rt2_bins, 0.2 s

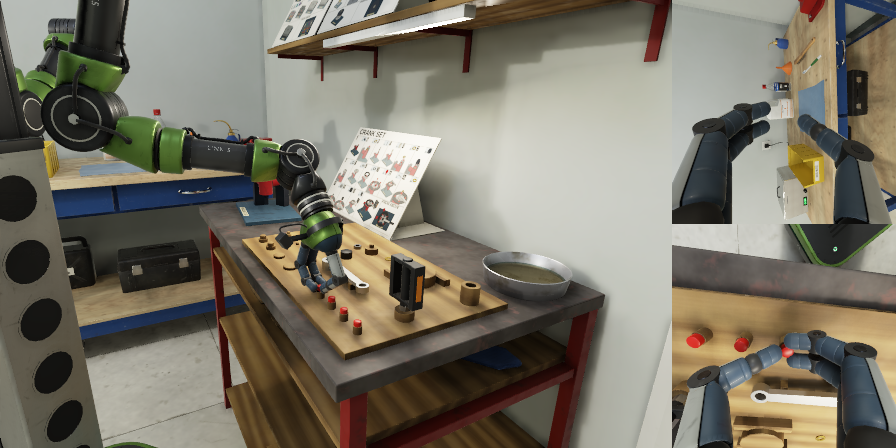R 147 -469 876, 0 0 -100, 55 84 0, 2, tips 0 -10 129, 12 9 131, -12 9 131. L 611 413 1241, 90 33 -30, -29 -10 -95, 30, tips 0 24 145, 12 -23 146, -12 -23 146. Base. Camera -504 -705 1223, 91 29 -30, 31 -95 1

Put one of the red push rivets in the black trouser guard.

0 131 129 136 128 128 122 255 128 128 128 128 128 128 128 128 128 128 128 128 128 128 128 194 128 128 128 128 128 128 128 128 128 128 128 128
